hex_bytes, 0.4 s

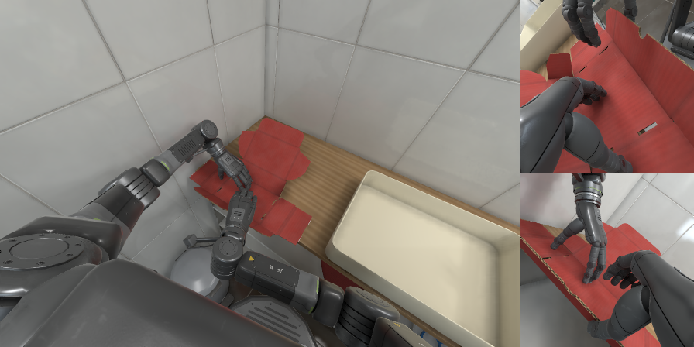R -63 587 341, 8 85 52, 12 -53 84, 64, tips 15 5 124, 22 84 125, 4 84 125, -12 85 122, -27 87 109. L -107 634 475, 4 100 0, -81 3 58, 96, tips 15 12 123, 21 -105 124, 3 -108 125, -13 -107 122, -28 -104 102. Base. Head 22 50. Camera 1449, 0 77 64, 100 0 0

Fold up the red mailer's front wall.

6DB9D88C295B7109DD7DE7FF82A7FF80080080080080080080080080080080080080080080080080080011D80080080080080080080B80D7F6800800800800800800800800800800800
